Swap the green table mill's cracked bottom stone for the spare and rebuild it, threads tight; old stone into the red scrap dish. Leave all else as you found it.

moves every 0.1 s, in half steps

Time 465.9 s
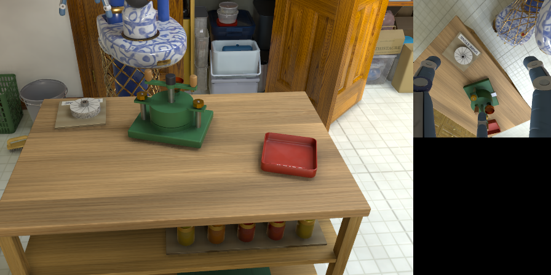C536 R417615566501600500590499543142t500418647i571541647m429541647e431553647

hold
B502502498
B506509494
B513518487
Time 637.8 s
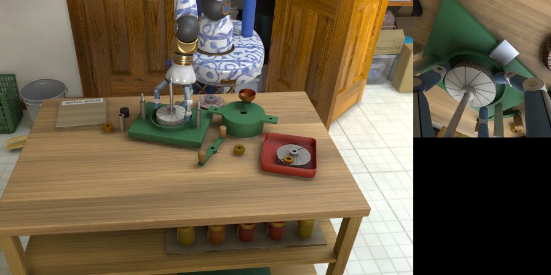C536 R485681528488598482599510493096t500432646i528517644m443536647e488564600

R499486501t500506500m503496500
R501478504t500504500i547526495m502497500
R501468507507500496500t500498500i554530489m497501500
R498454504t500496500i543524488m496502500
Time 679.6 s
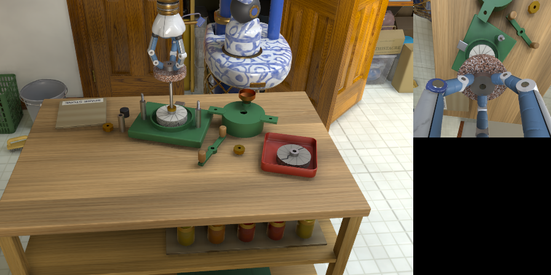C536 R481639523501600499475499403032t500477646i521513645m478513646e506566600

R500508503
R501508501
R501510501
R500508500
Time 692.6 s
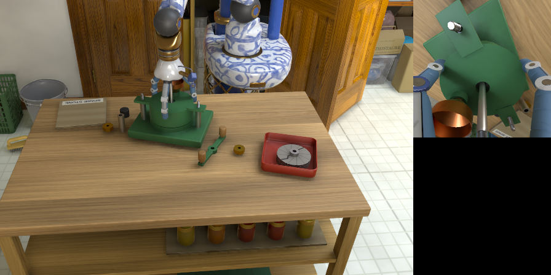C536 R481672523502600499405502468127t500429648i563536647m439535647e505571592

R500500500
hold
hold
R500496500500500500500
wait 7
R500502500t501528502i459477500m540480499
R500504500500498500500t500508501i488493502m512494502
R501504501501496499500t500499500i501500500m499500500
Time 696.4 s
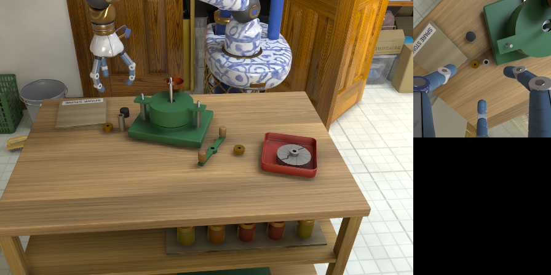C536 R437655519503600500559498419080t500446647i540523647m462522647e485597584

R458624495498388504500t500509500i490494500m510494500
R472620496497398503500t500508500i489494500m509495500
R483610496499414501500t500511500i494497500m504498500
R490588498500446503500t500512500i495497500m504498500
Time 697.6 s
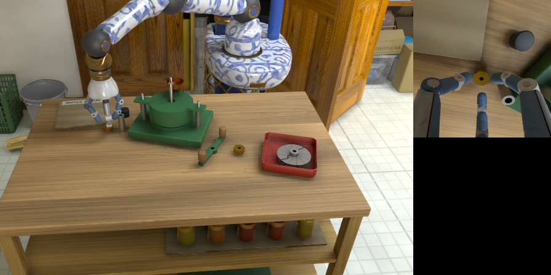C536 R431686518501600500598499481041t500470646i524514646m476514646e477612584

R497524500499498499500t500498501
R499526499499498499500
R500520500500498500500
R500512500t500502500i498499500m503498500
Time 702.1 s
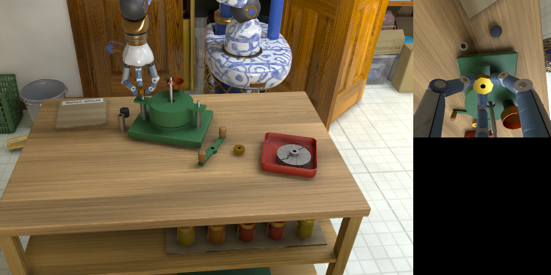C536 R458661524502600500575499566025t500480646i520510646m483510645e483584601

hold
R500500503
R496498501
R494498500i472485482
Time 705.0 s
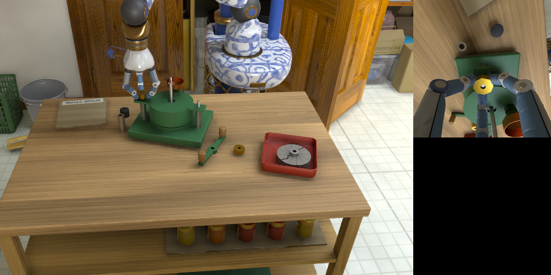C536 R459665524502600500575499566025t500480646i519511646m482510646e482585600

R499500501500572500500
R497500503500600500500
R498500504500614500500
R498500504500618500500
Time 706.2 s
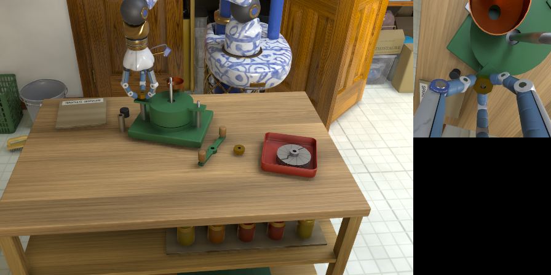C536 R458665525502600499485500401025t500480646i519511646m483511646e496577593

R504500502500620500500e519494488
R504500499500620500500
R504500499501620499500
R503500497501622499500
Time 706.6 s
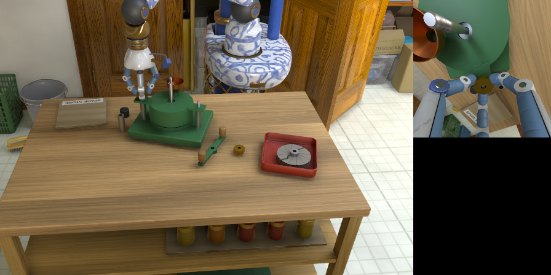C536 R459665525502600499414501450025t500480646i519511646m483511646e501576590

R503500497501620499500
R501500499500620500500
R500500497501620501500
R500500497503622500500e515502484
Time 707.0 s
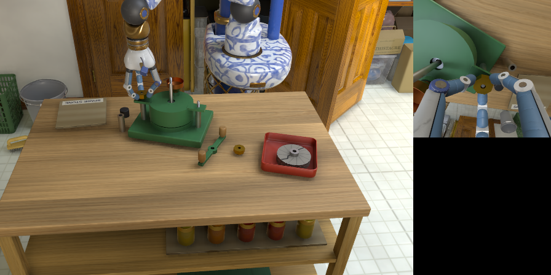C536 R459665524501600499407501536025t500480646i519511646m483511646e506575586

R500500497501620499500
R500500497500620500500
R499500499500616500500t501514494i478488488m520491490
R499500499501600499500t500505498i492496497m507497497
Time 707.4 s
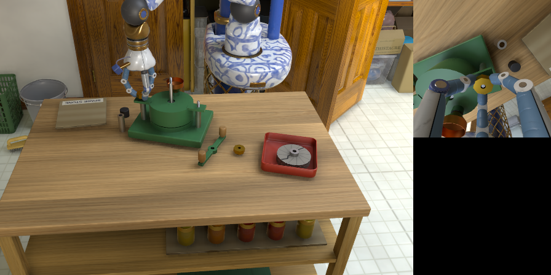C536 R459665524502600499468501595026t500480646i519511646m483511646e509576583

R499500499501574499500t500499500i501500500m499500500
R499500499500540500500t500499500i501500500m499501500
R499500501500514500500t500498500i501500500m499500500
Rt500498500i501501500m499501500
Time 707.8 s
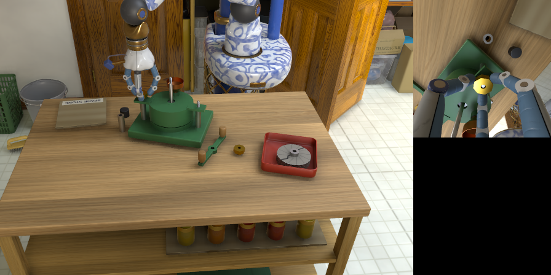C536 R459665524502600499502501600030t500478646i521512647m480512647e511576581

Rt500494500i504503500m495503500
Rt500492500i505503500m493504500
R500500500500498500500t500494500m494503500
R500500500500472500500m497501500
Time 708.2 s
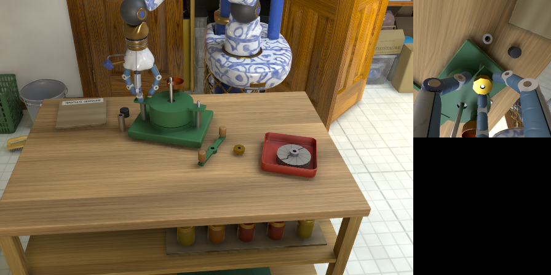C536 R459665524502600499502501600043t500470646i525515647m475515647e510576581

R500500500499438501500
R500500500499408501500
R500498500499390501500
R500498500500382500500e475498520
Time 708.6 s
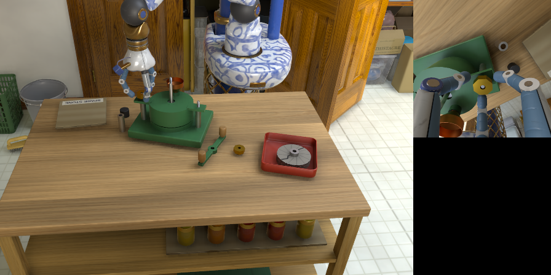C536 R459665524501600499444501583044t500470646i526515647m474515647e508576583

R500498500500380500500
R499500501499380501500
R500500500497380500500
R500498500499378499500
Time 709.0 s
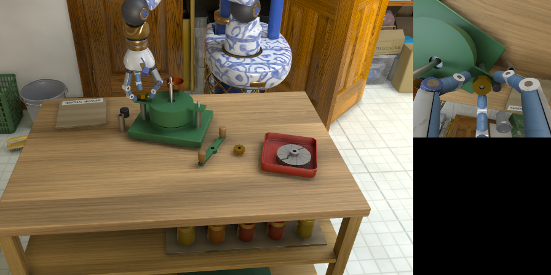C536 R459665524501600499400501509045t500470646i526515647m474515647e503575587

R499500501500378500500
R500500500499380501500
R501500501500380500500
R501500501500378500500e474508519
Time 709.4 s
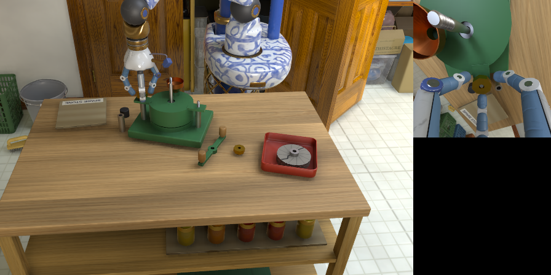C536 R459665524501600500431501428045t500470646i526515647m474515647e499576590

R500500500500380500500
R499500501500380500500
R500498500500378500500
R500500500499380499500
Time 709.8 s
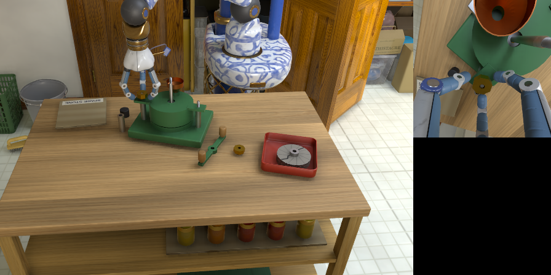C536 R459665524501600500513500401045t500470646i526515647m474515647e494578593

R500500500499380499500
R500500500499380501500
R500498500499380501500e475512517
R500500500500378500500
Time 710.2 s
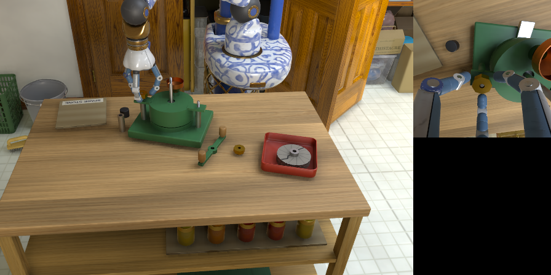C536 R459665524501600499585498448045t500470646i526515647m474515647e490580597

R499500501500380500500t500501500i498499500m502499500
R501500501500380500500t500505500i496498500m505497500
R501500501500380500500i496498500
R500500500500396500500t500504500i496498500m505497500e477518513
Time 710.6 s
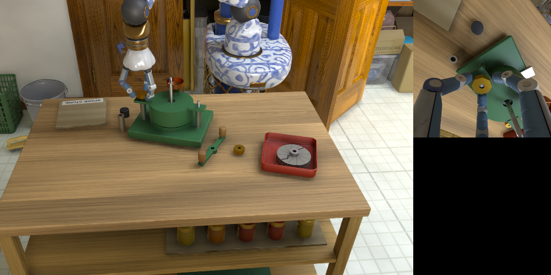C536 R459665524502600500594499533037t500474646i523514647m477513647e485583599

R500500500500420500500t500504500i496497500m505497500
R500500500499454499500t500504500i496497500m505497500
R500500500t500504500i496497500m505497500
R500500500500498500500t500499500i495498500m500500499
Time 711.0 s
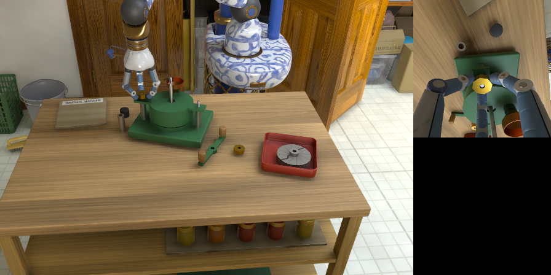C536 R459665524502600500575499566030t500476647i520511647m481511648e482585601

Rt500505498i494497497m507496496
R500500500500502500500t500510496i488493494m514492493
R500500500500528500500t500512495i487492492m516492492
R500498500500562500500t500510496i488493494m514493494
R500498500500592500500t500510496i487493494m514492493
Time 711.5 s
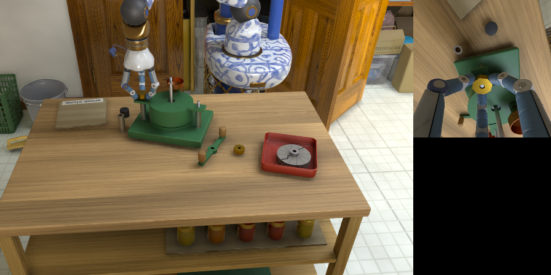C536 R459665524502600500587499549027t500478646i519510646m482510646e484584600

R500498500500610500500t500512495i485492492m516491492
R501498501501618501500t500513494i483491491m517490491
R500498500501620501500t500514494i482491491m518489491
R500498500500620500500
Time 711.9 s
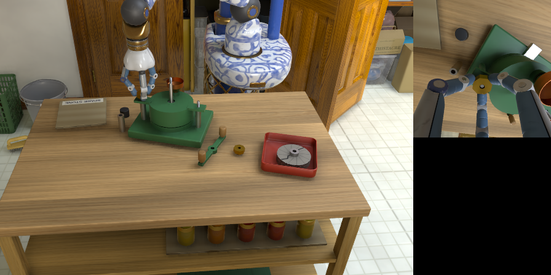C536 R459665524501600500594499467027t500478646i519510646m482510646e489580597

R501498501500620500500e517490489
R501498501501622499500
R501498501501622499500
R501498501500620500500
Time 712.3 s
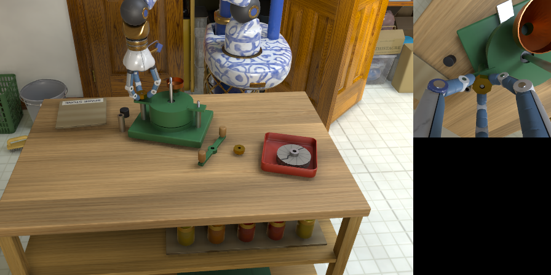C536 R459665524502600499533499406027t500478646i518510646m482510647e493578595

R500498500500620500500
R500496500501620499500
R500496500501622499500
R501498501500620500500
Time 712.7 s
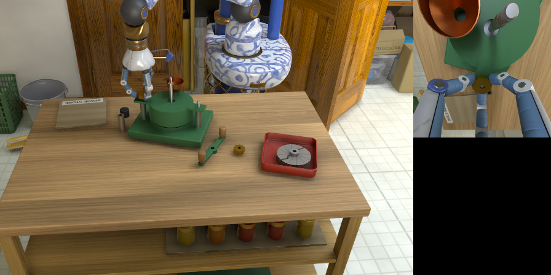C536 R459665524502600499447501415027t500478646i519510646m482510647e498576591

R501498501500620500500e516496488
R500496500501620499500
R500496500501622499500
R501496499500622500500
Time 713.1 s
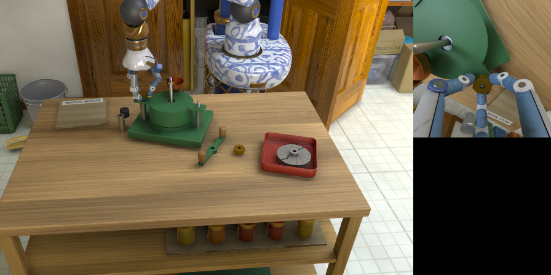C536 R459665524502600500401502487027t500478646i519510646m482510647e502576588

R500496500500620500500
R500496500501620499500
R500496500501622499500
R500496500501620501500m518491490e516498488
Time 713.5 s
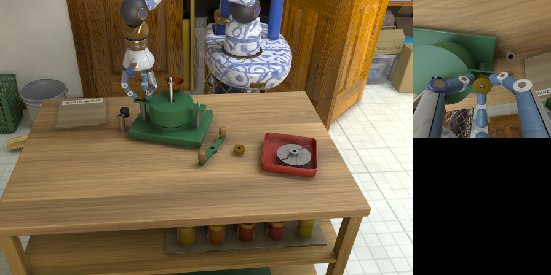C536 R459665524502600499428502569027t500478646i519510646m482510647e507576584

R500496500501620501500t500512495i485491492m516492492
R500496500500602500500t500505498i494496497m507496497
R500496500500578500500t500499500i500501500m500499500
R500496500500548500500t500499500i501501500m499500500
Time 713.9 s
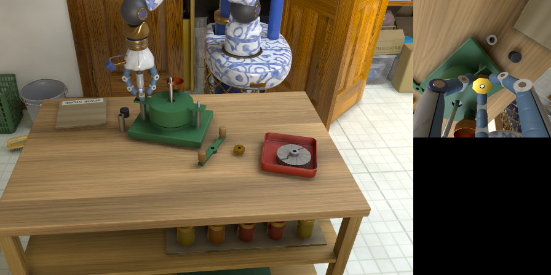C536 R459665524501600499494501600029t500477647i520511647m481511647e510576582

Rt500498500i501501500m498500500
Rt500498500i501501500m498500500
Rt500496500i504502500m496502500
Rt500495500i505503500m494504499
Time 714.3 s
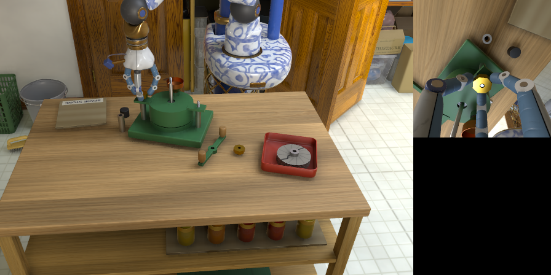C536 R459665524501600499502501600034t500474647i522512647m478511647e511576582

hold
R501500501500478500500i503502500
R501500501500446500500t500499500m499501500
R499500501500414500500
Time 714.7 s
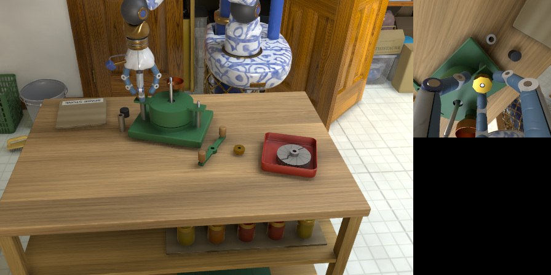C536 R459665524501600499484501599044t500470647i526515647m474515646e510576582

R500500500500392500500
R500500500499384501500
R500500500497382500500
R500500500499380499500e475500520
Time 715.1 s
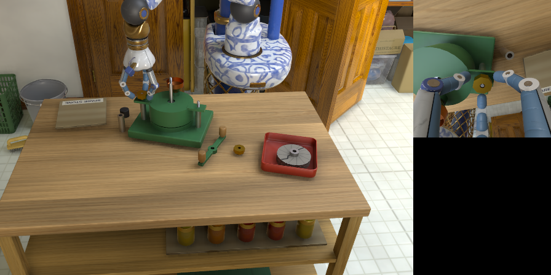C536 R459665524501600499416502554044t500470647i526515647m474515647e506575585

R500500500500380500500
R500500500499380501500
R500500500500380500500
R500500500500380500500
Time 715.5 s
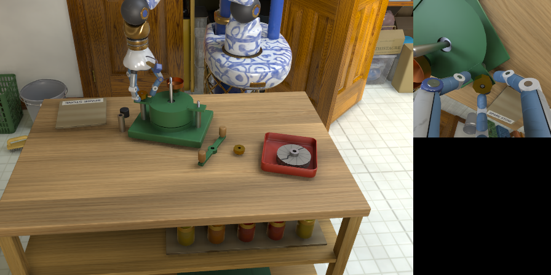C536 R459665524501600500405501469044t500470647i526515647m474515647e502575589

R500500500500380500500
R500500500500380500500e475506520
R500500500499378499500
R499500501499380499500
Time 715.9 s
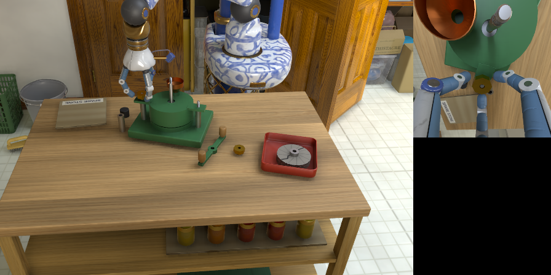C536 R459665524502600500464500407044t500470647i526515647m474515647e497577592

R500500500500378500500
R500500500500378500500
R500500500500380500500
R500500500499380501500
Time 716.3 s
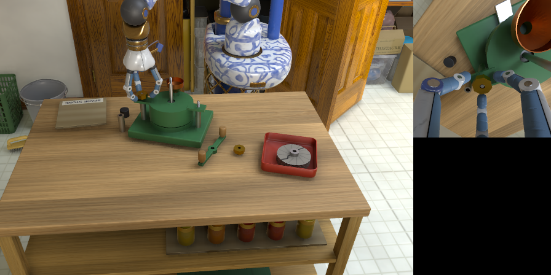C536 R459665524502600500551499414044t500470647i526515647m474515647e492578595

R501500499497380500500e474514519
R500500500500380500500
R499500501500380500500t500501500i499500500m501500500
R503500500500378500500t500505500i495497500m504498500
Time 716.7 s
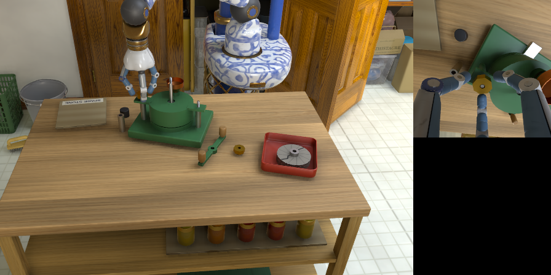C536 R459665524501600499599498486044t500470647i526515647m474515647e487581598

R501500501500380500500
R500500500500394500500t500505500i495497500m504498500
R500500500500416500500t500505500i495497500m504498500e480516510
R500500500500446500500t500505500i495497500m504498500
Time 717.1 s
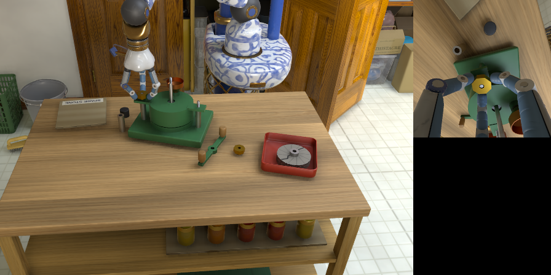C536 R459665524501600500581499559033t500476647i521512647m478513647e483584600

R500500500499478499500t500500499i497499500m504497500
Rt500499500i500500499m502499500
R501500499500500500500t500507497i492496496m507496497
R500500500t500513496i485492493m512493494
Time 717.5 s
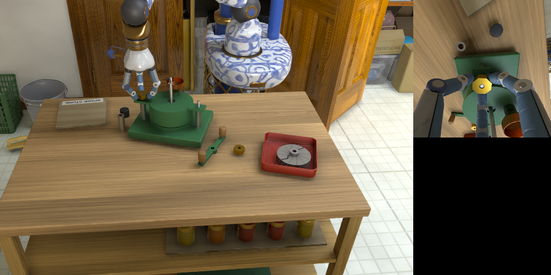C536 R459665524502600499575499566029t500476647i520511647m481511647e482585601

R500500500500522500500t500517494i480489490m517490491
R501498501500556500500t500515494
R503498500500586500500
R503498500500608500500
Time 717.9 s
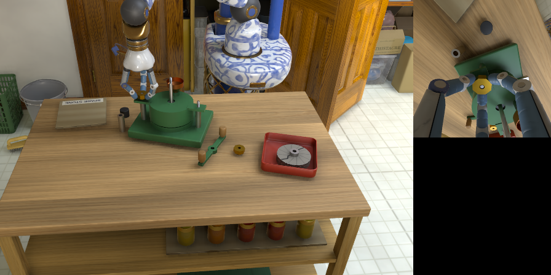C536 R459665524502600499594499535026t500479646i519509646m482511646e484583600

R501498499500618500500m516490491
R501498499501620499500
R500498500501620499500e518490487
R500498500500620500500
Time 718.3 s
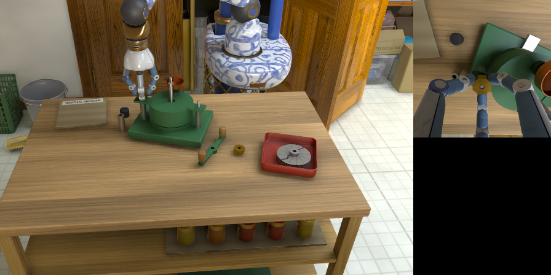C536 R459665524502600499587498451026t500479646i519509646m482511646e489580597

R500498500501620501500
R500498500501622499500
R500498500501622499500
R500498500500620500500
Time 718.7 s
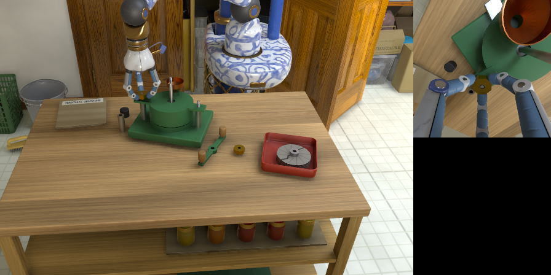C536 R459665524502600500516499401026t500479646i519510647m482511646e494578594

R500498500501620501500
R500498500500620500500e517494489
R500498500500620500500
R501498501501620499500
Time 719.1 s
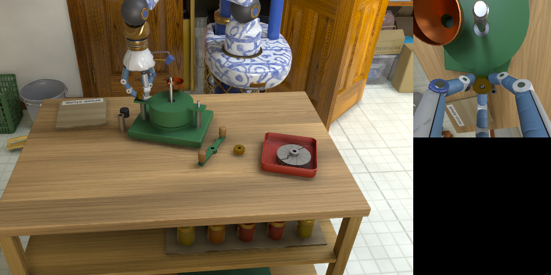C536 R459665524502600499434500425026t500479646i519509647m482511646e499576591

R500498500501622499500
R500498500500622500500
R501498501501622501500
R501498501503620500500
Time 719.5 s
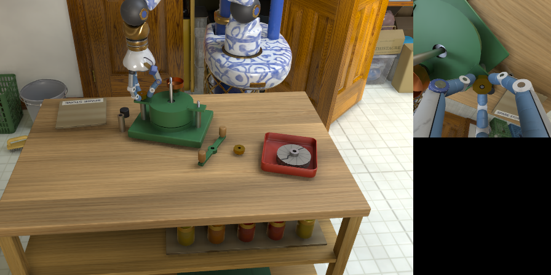C536 R459666524502600499400502506026t500479646i519510647m482511646e504576587

R500498503501620499500i481491490m515488491e515498489
R500496503500618500500
R501496501500620500500
R501498501503620500500i482492491m515490492
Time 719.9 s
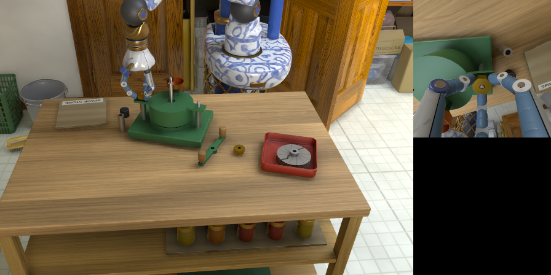C536 R459666524502600499441502581026t500479647i518510647m481511646e507575584

R501498501501606499500t500507497i491496496m507495496
R501498501501586499500t500499500i500499500m501500500
R503496503500554500500i501500500m499500500
R501498501501524501500t500499500i501501500m499501500
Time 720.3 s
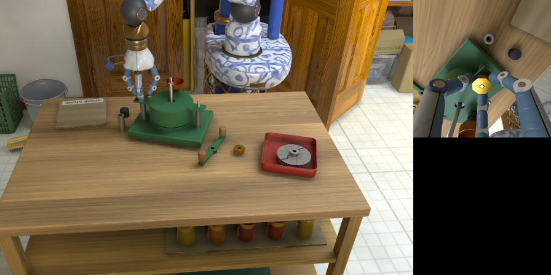C536 R459665524502600499500501600030t500476647i520509647m481512647e511576582

Rt500499500i501502500m498501500
Rt500497500i502502500m497502500
Rt500493499i506505499m494503500
hold
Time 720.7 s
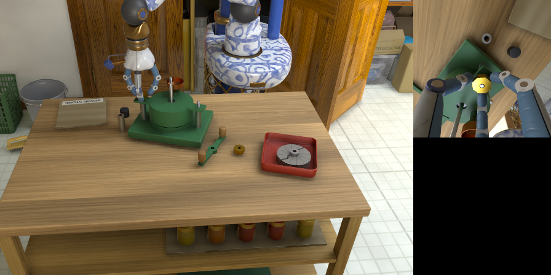C536 R459665524501600500503500600036t500473647i523512647m478513647e511576581

R500500500500484500500t500497500i503503500
R500500500499452499500
R500498500499420499500
R500498500499396501500e479498519
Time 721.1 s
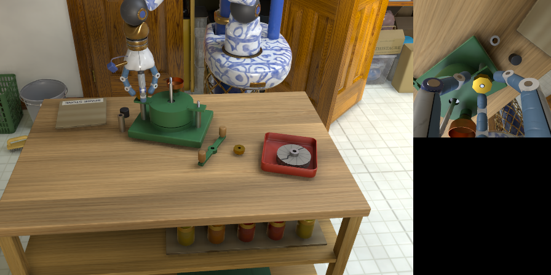C536 R459665524502600499470501596044t500470647i526515647m474515647e509576582

R500500500499384501500
R499500501499378501500
R500500500500378500500
R501500499500380500500
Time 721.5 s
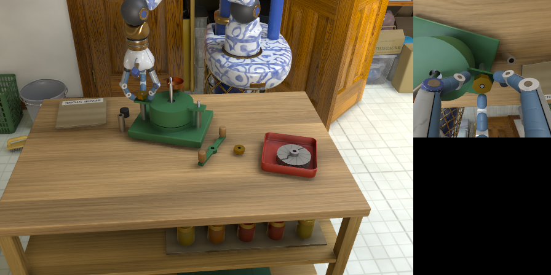C536 R459665524501600500408501539044t500470647i526515647m474515647e505576586

R500500500499380499500
R500498500499380499500
R500498500499378501500e475502520
R500500500499378501500
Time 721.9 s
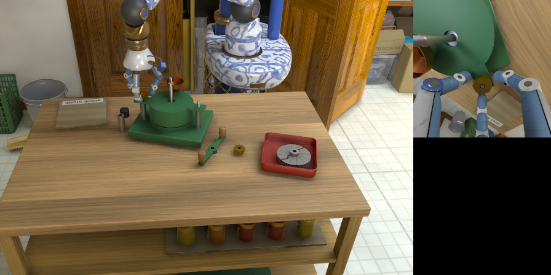C536 R459665524501600500412501453044t500470647i526515647m474515647e501576589

R499500501500380500500
R500500500500380500500
R500502500500380500500
R501500501500380500500
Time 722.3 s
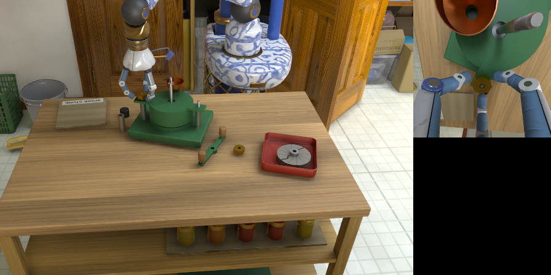C536 R459665524501600500482500402044t500470647i526515647m474515647e496577593

R500500500499380499500
R500500500499380499500e472512517
R500500500500380500500
R500500500500380500500
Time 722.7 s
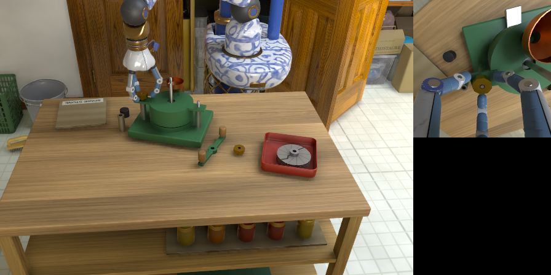C536 R459665524502600499565498424044t500470647i526515647m474515647e491579596

R501500499500380500500
R500500500499380501500
R500500500499380501500t500506500i495497500m504498500e475514517
R501500501500378500500
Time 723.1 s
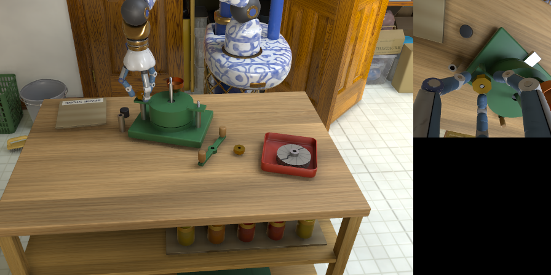C536 R459665524501600499600499503042t500471647i526515647m475515647e486582599

R500500500500390500500t500506500i495497500m504498500
R500500500500410500500t500506500i495497500m504497500
R500500500500440500500t500505500i495497500m504497500
R500500500499472499500t500501500i495497500m504497500
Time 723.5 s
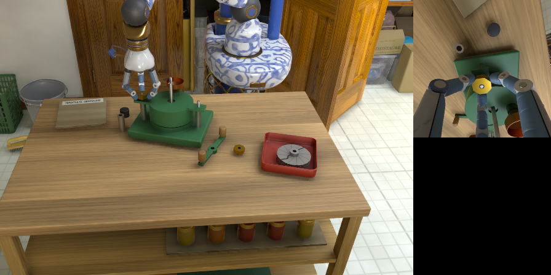C536 R459665524501600500577499564030t500478647i520512647m479512647e483585600

Rt500502499i498499499m501500500
R501500499500500500500t500507497i492495496m507496497
Rt500514494i486491492m513493493
R501500499500516500500t500517492i481488489m518490490
